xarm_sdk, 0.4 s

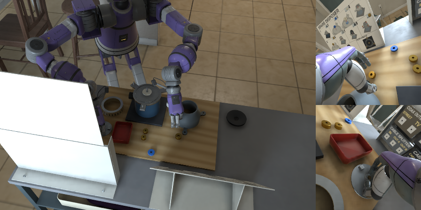R 536 -280 12, 0 0 -100, 100 -7 0, 10, tips 17 29 107, 18 63 108, 6 45 63, -10 43 56. L 675 34 106, 0 0 -100, -99 17 0, 55, tips 14 -12 124, 24 -82 125, 6 -82 125, -10 -40 66. Base. Camera 1389 -337 1148, -60 25 -76, 38 93 1
right.set_servo_cartesian([535.7, -280.1, 11.8, -179.8, 0.1, 86.2])
right.set_gripper_position(86)
right.move_thumb(17.4, 29.4, 107.1)
right.move_index(18.1, 62.9, 108.2)
right.move_middle(6.3, 45.3, 63.1)
right.move_ring(-10.0, 42.5, 55.8)
left.set_servo_cartesian([675.5, 33.6, 105.7, -179.8, 0.1, -99.7])
left.set_gripper_position(484)
left.move_thumb(14.5, -12.2, 124.0)
left.move_index(23.6, -81.8, 125.1)
left.move_middle(6.4, -81.8, 125.3)
left.move_ring(-9.9, -40.1, 66.0)
base.move(0.0, 0.0, 0.0)

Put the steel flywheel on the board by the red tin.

right.set_servo_cartesian([535.8, -280.2, 30.4, -179.8, 0.1, 86.2])
right.set_gripper_position(137)
right.move_thumb(17.4, 26.0, 107.0)
right.move_index(18.1, 67.3, 108.2)
right.move_middle(6.3, 44.3, 67.1)
right.move_ring(-10.0, 41.5, 59.8)
left.set_servo_cartesian([602.5, 8.0, 173.9, -180.1, 0.1, -99.7])
left.set_gripper_position(487)
left.move_thumb(14.6, -11.8, 124.0)
left.move_index(23.5, -82.0, 125.1)
left.move_middle(6.3, -82.0, 125.3)
left.move_ring(-9.9, -40.1, 66.1)
base.move(0.0, -0.2, 0.0)
